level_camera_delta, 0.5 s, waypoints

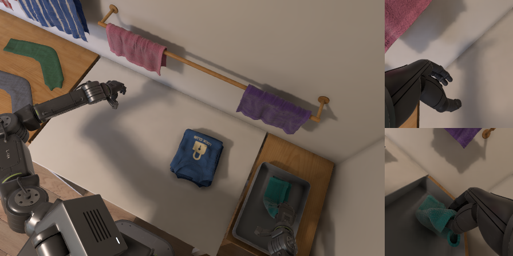R 408 1091 182, 13 96 27, 42 -30 86, 5, tips 5 33 103, 14 49 104, 4 53 106, -11 49 103, -23 47 92. L -228 1077 643, 2 100 4, -44 5 -90, 39, tips 12 -14 105, 18 -65 105, 3 -65 105, -11 -66 102, -23 -67 92. Base. Camera 1999, 7 90 43, 100 -8 0

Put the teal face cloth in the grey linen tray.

R488536476491500504495t511527486i502485494m500490495r501494497l500500500 L500500500500500500501t500499500i500500500m500500500r500501500l500500500 B500500500
